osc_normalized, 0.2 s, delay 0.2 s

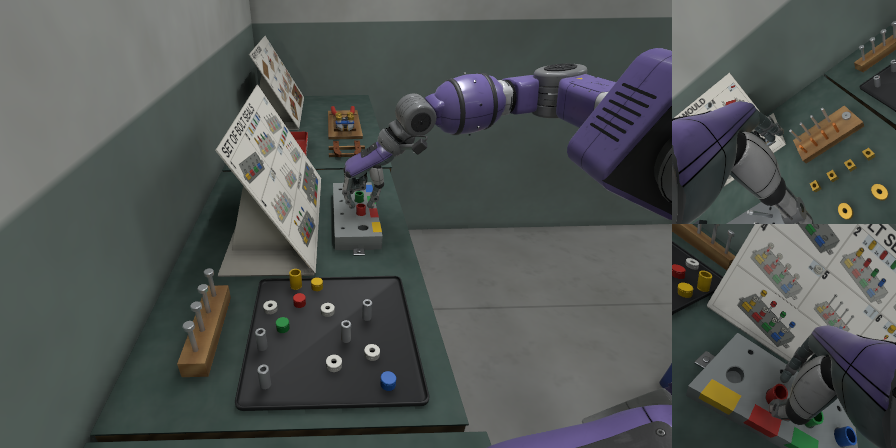R 472 -470 62, 1 1 -100, 100 1 1, 14, tips 15 27 124, 15 67 125, 7 45 63, -10 42 56. L 430 238 232, 0 0 -100, -100 0 0, 96, tips 15 12 123, 21 -106 124, 4 -106 125, -13 -107 122. Base. Camera 528 326 516, 0 -84 -54, -100 1 -1

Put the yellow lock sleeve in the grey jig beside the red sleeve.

[0.067, 0.285, 0.016, -0.010, 0.007, -0.172, 0.57, 0.000, 0.000, 0.000, 0.000, 0.000, 0.000, 0.000, 0.004, 0.022, 0.000, -0.008, 0.027, 0.000, 0.000, 0.000, 0.000, 0.000, 0.000, -1.00, 0.000, 0.000, 0.000, 0.000, 0.000, 0.000, 0.000, 0.000, 0.000, 0.000, 0.000, 0.000, 0.000, 0.000, 0.000]
